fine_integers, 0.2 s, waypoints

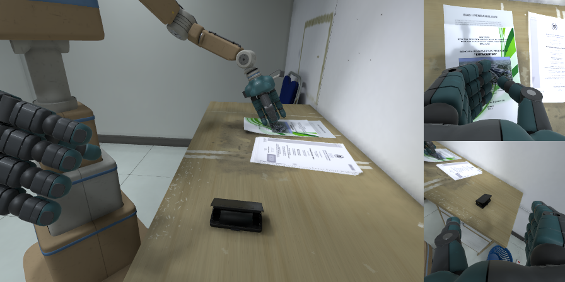R 594 -76 195, 48 76 -43, 87 -37 32, 156, tips 0 -96 181, 43 93 184, 14 93 184, -14 93 184, -43 93 184. L 402 711 50, 49 17 -86, 58 -79 18, 12, tips 0 21 180, 43 -17 183, 14 -17 183, -14 -17 183, -43 -17 183. Camera 935 -125 345, -68 62 -39, 67 74 1
59400,-7557,19496,-18637,-15264,-14344,15640,0,-9582,18063,4273,9285,18368,1424,9285,18368,-1424,9285,18368,-4273,9285,18368,40239,71111,4974,28455,10090,8414,1204,0,2057,18003,4273,-1727,18330,1424,-1728,18330,-1424,-1727,18330,-4273,-1726,18330

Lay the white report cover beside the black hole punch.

59407,-7546,19497,-18631,-15258,-14361,15640,0,-9581,18064,4273,9284,18368,1424,9284,18368,-1424,9284,18368,-4273,9284,18368,39496,70502,4839,28431,10081,8409,1233,0,2076,17996,4273,-1698,18337,1424,-1698,18337,-1424,-1698,18337,-4273,-1698,18337
